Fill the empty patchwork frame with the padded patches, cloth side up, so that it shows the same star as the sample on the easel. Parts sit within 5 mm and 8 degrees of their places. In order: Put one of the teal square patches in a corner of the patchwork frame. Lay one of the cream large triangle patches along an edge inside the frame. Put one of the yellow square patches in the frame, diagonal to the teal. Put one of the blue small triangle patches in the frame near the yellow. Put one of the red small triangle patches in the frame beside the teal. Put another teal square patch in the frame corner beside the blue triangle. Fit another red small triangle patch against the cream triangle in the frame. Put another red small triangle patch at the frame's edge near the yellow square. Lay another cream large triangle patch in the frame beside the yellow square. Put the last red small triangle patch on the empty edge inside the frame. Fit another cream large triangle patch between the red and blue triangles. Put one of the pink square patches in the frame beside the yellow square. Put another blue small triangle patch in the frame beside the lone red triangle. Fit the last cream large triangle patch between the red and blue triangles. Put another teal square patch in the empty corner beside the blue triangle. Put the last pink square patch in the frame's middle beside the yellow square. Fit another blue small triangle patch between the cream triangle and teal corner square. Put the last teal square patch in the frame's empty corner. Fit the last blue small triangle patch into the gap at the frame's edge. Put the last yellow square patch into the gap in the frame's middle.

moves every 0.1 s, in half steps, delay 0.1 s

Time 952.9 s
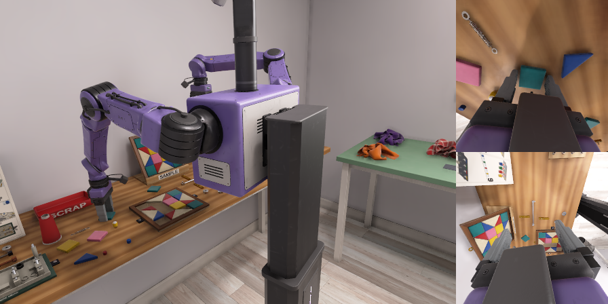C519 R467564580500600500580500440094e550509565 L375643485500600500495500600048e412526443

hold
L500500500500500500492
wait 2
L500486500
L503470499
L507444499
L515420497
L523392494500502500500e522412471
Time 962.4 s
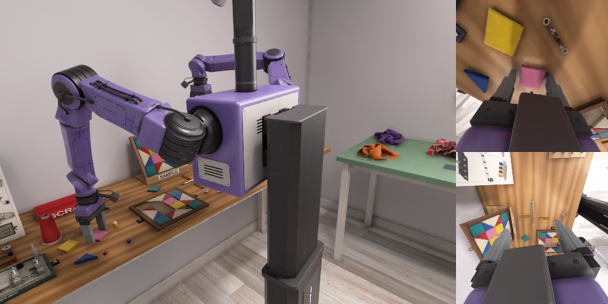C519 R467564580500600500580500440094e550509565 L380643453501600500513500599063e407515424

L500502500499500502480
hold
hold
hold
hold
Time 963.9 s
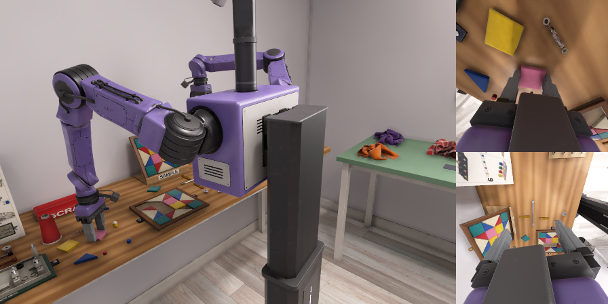C519 R467564580500600500580500440094e550509565 L380642453500600500512500599048e408513424

L517402511501502498500
L526386516501506498500
L546392528501512498500
L567410544500520500500e552434491
L590442560500532500500
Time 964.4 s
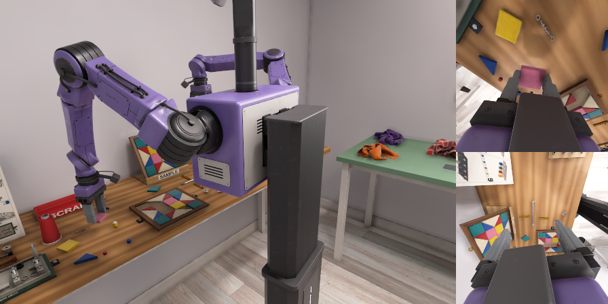C519 R467564579500600500580500440094e550509565 L384624456500600501515499599048e415500420

L605470571500540500500
L613494577500548500500
L618510577500550500500
L616526576501552498500
L613540572501550498500
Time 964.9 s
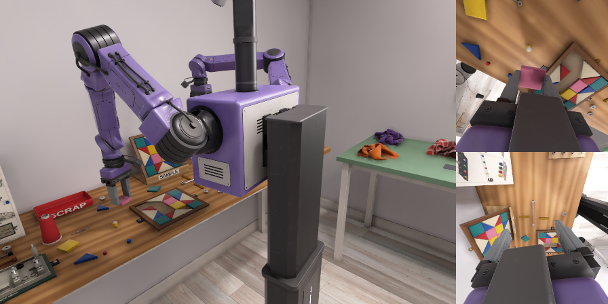C519 R467564580500600500580500440094e550509565 L403617469500600500540500592048e425493427

L610552571501548498500
L604556570501542498500
L596552563501534498500
L582546554500526500500
L564534542500518500500e523526550
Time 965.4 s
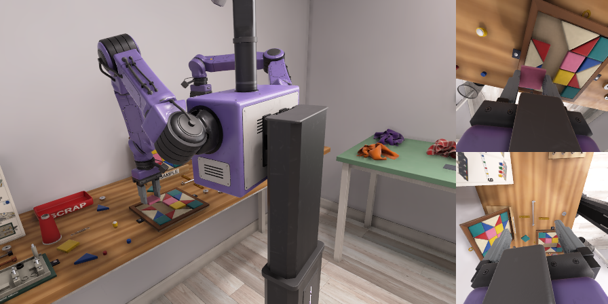C519 R467564580500600500580500440094e550509565 L424626483500600500566500575048e431498443

L546526528
L527516517
L513508509503502499500
hold
L502500501
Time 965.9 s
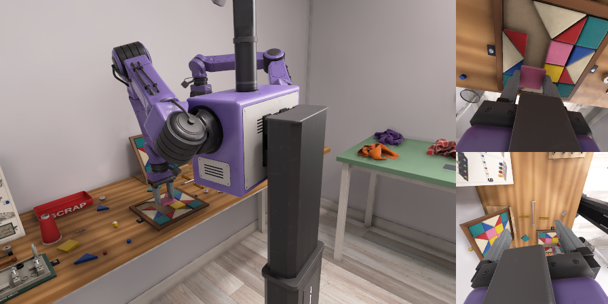C519 R467564580500600500580500440094e550509565 L433631488500600500572500570048e434501450

hold
hold
L502520501
L502538501497500501500
L503546499
L500540500
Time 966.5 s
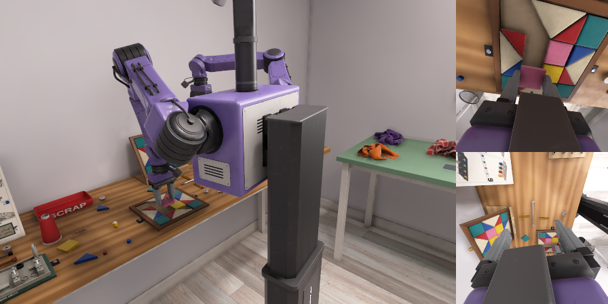C519 R467564579500600500580500440094e550509565 L433634489500600500572499569048e434503452

L502530501
L500522500
L500514500
L499510497
hold
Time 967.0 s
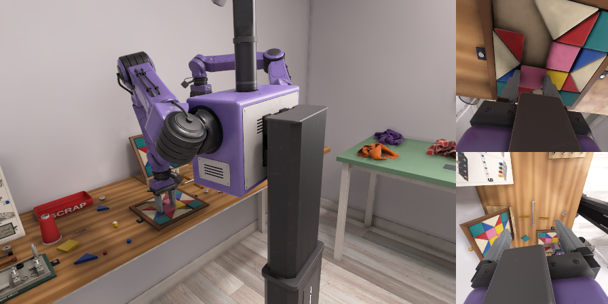C519 R467564580500600500580500440094e550509565 L433640489500600500572500569048e435508456

L501504498
hold
hold
L501500498
L501500498500500500510
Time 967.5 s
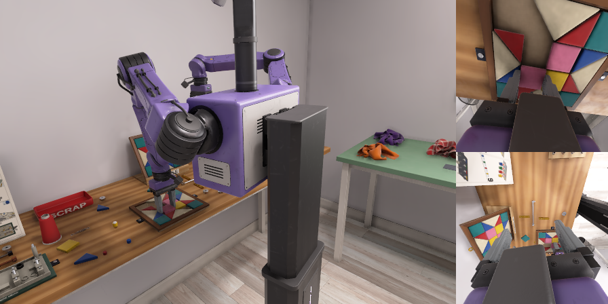C519 R467564579500600500580500440094e550509565 L433640489500600500572500570048e435508456

L501498498500500500504
hold
L500498500
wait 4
L500490500
L497478496
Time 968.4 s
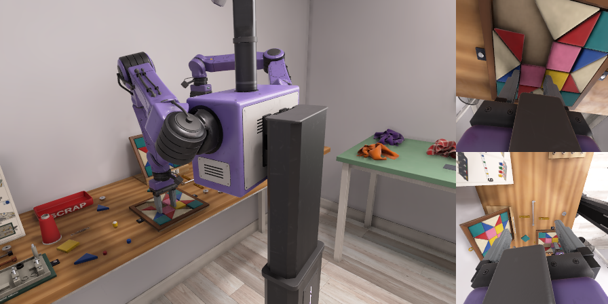C519 R467564580500600500580500440094e550509565 L433640489500600500572500570052e435508456

L489458486500498500500
L478440473500494500496
L461430448500482500500
L444426430500470500500
L433426413500458500500
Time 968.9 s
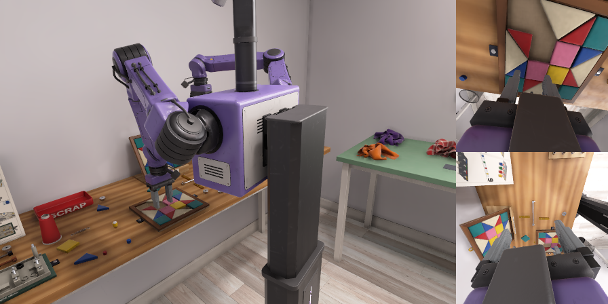C519 R467564580500600500580500440094e550509565 L431632485500600500570500572048e434501450

L425428405500450500500
L421438400500442500500e483450399
L418450397498434499500e485460404
L416468393498428499500e483474415
L413482389498422499500e483484428
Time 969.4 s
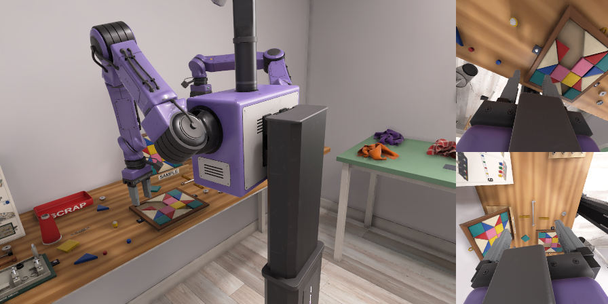C519 R467564579500600500580500440094e550509565 L416619468500600501542500591048e430490431

L411494389500422500500e481492436
L411498386499422502500e481498441
L411500386499426502500
L411502386497430501500
L413510389497438501500
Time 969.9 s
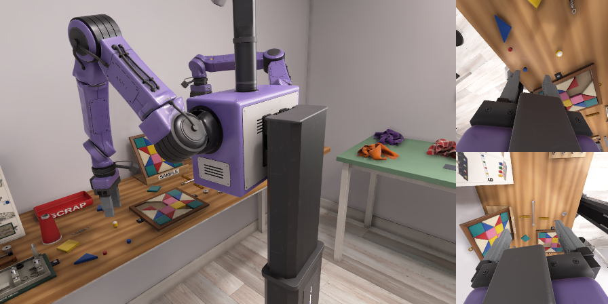C519 R467564580500600500580500440094e550509565 L399617446500600501492499600048e427488417

L418524397497448501500
L436546419499464502500
L454562445
L475566466
L487556482499496502500
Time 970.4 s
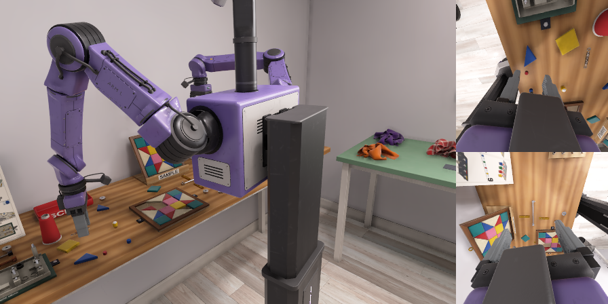C519 R467564579500600500580500440094e550509565 L386621429500600500461500592048e419493409

L493536492
hold
L500506500500500500500
hold
hold
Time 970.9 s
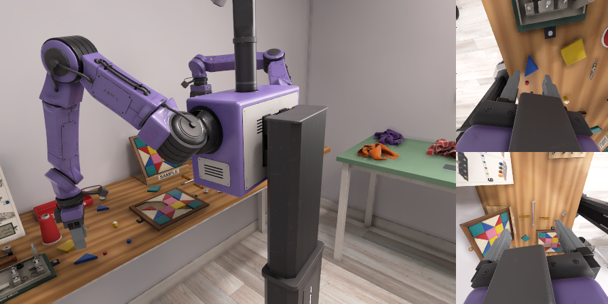C519 R467564580500600500580500440094e550509565 L383629426500600500458500591048e415498410

hold
L501530503500504500500
L501560503500506500500
L503576504
L501570503
L499552502
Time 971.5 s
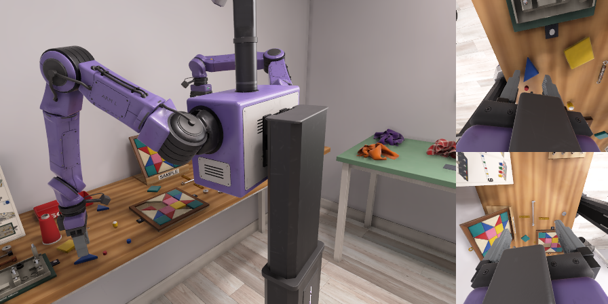C519 R467564579500600500580500440094e550509565 L383637427500600500461500592048e411503412

L500532500
L502516501
hold
L500502500
L500502500500500500480
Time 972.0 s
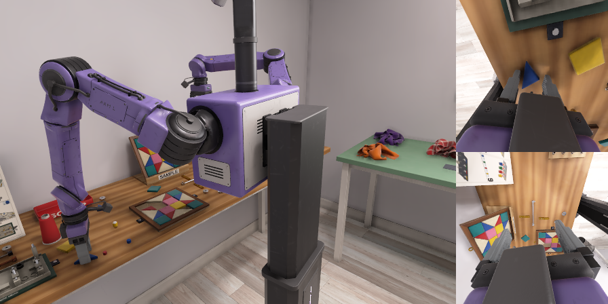C519 R467564579500600500580500440094e550509565 L383643427500600500461500592048e408509414

hold
hold
hold
hold
L500500500500500500493
L500500500500500500504
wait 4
L498484499
L498472499
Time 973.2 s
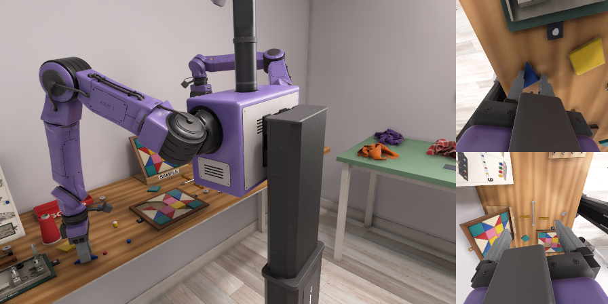C519 R467564579500600500580500440094e550509565 L383643427500600500461500592033e408509414

L498472499
hold
hold
hold
hold
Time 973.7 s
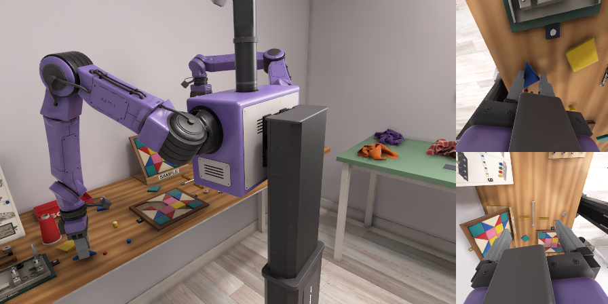C519 R467564579500600500580500440094e550509565 L383639427500600500461500592033e410506413

Le498500487
Le495502475
Le493504458
Le492508446
Le490512436
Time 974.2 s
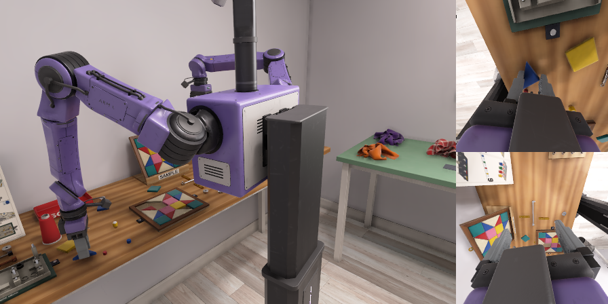C519 R467564580500600500580500440094e550509565 L383639427500600500461500592033e409506410

Le490518427
L500498500e491524418
Le492532408
Le494544398
Le498556391
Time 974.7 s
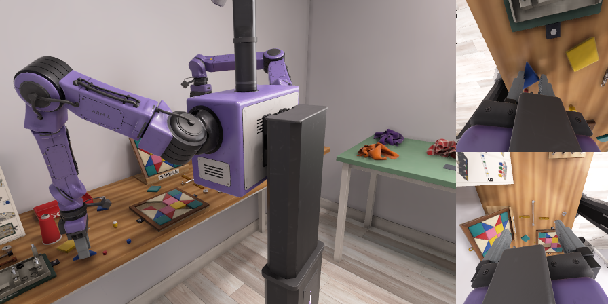C519 R467564580500600500580500440094e550509565 L383639427500600500461500592033e407510396

Le504572385
Le509578392
Le509560421
hold
L498500499
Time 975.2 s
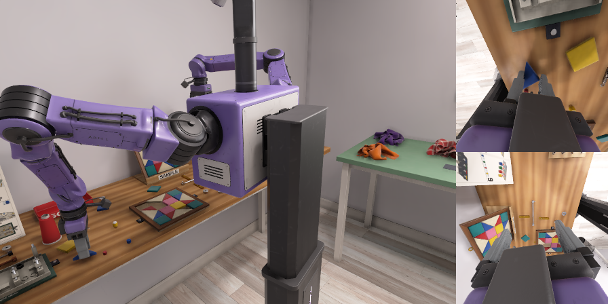C519 R467564579500600500580500440094e550509565 L383639426500600500461500592033e408522376

hold
hold
hold
hold
L505474503
L509444509502500501500e520474479
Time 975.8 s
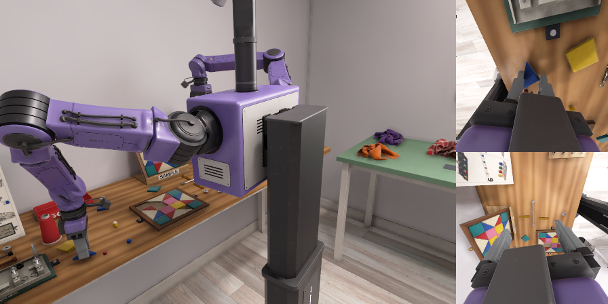C519 R467564579500600500580500440094e550509565 L383639426500600500461500592033e408524374

L516406517e533458467
L526384523500502500500e538448470
L546390542498506499500e531442492
L567412562498510499500e517442520
L587446584498514499500e497450553
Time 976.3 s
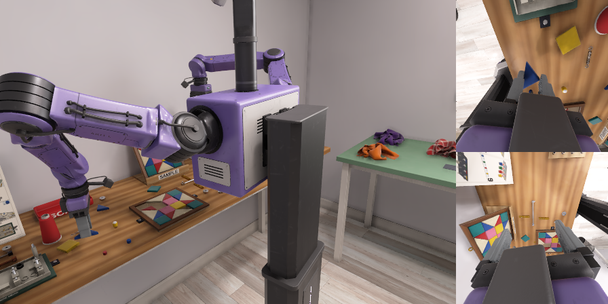C519 R467564579500600500580500440094e550509565 L388621431499600501462499593033e413517369

L600472597498516499500e484456578
L608490604501518498500
L611498607501522498500
L611504607503522499500e481474623
L611510607503524499500e485482632
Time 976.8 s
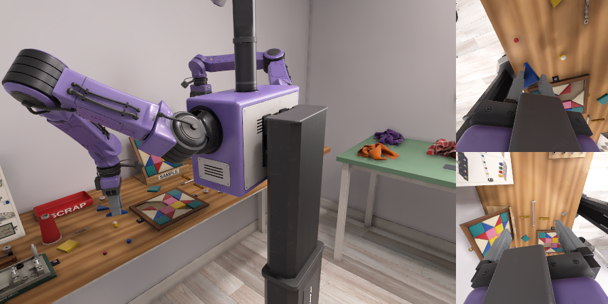C519 R467564580500600500580500440094e550509565 L407616450499600500473500596033e411507384

L611522607503524499500e489494638
L612532606501524498500e495504648
L610540605502524496500e504516653
L610544605502522496500e513524653
L607546605504520497500e523532647
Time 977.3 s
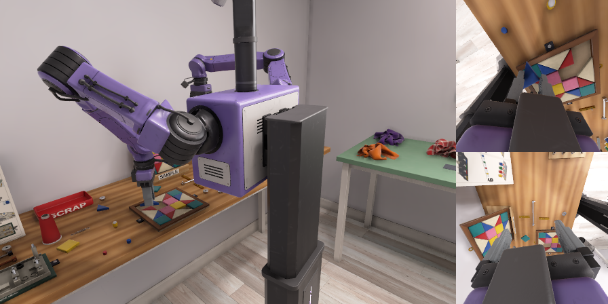C519 R467564580500600500580500440094e550509565 L427621470499600499489501599033e410505412

L607546603503520499500e531538640
L600542595503516499500e535540624
L588536582503514499500
L568528565
L548520547
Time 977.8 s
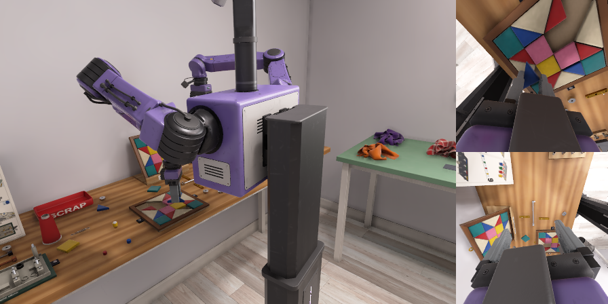C519 R467564580500600500580500440094e550509565 L446629488499600500500500600033e416512438

L528512528
L517506515
hold
hold
hold
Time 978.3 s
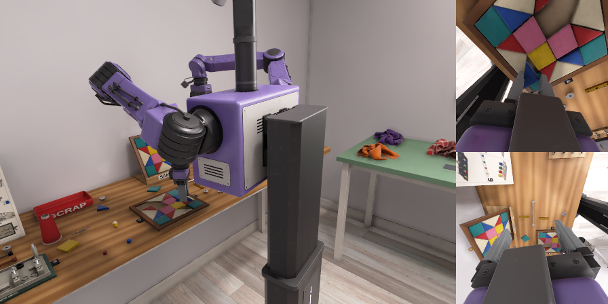C519 R467564579500600500580500440094e550509565 L451631493500600501501499600033e419514446

hold
L500520500498500499500
L501538498e498530517
L503546499
L502540501
L500530500
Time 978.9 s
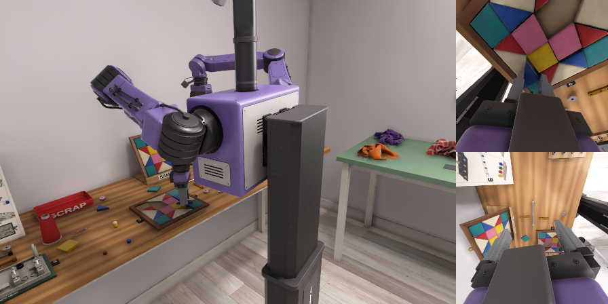C519 R467564579500600500580500440094e550509565 L452636493500600500501500600033e419517448

L498522499
L501514498
L501510498
hold
L500502500
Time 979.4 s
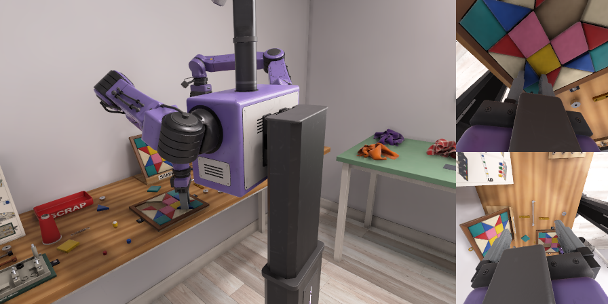C519 R467564579500600500580500440094e550509565 L452640493500600500501500600033e420520450

hold
hold
L500500500500500500510
L500500500500500500505
hold
hold
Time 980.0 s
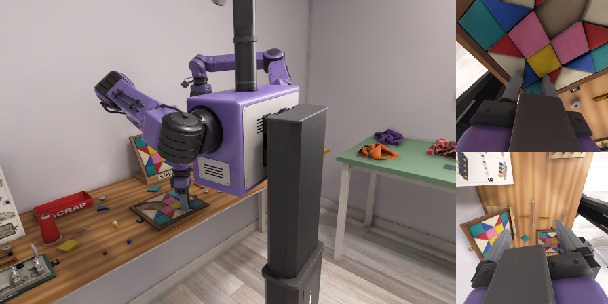C519 R467564580500600500580500440094e550509565 L452640493500600500501500600039e420521450

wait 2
L501490498
L498478499
L485456503500498500500e491478475
L469440508500494500525e481470459
L439428518500486500500e472470445
